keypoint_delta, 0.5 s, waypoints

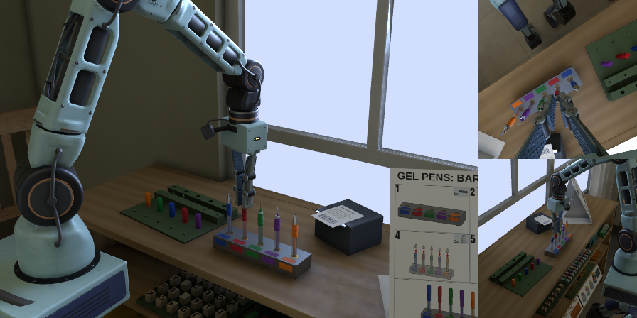R 7 505 1130, 0 100 0, -58 0 82, 11. Camera 644, 0 34 94, 100 1 0

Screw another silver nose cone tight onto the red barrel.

R500500500491500507509500493
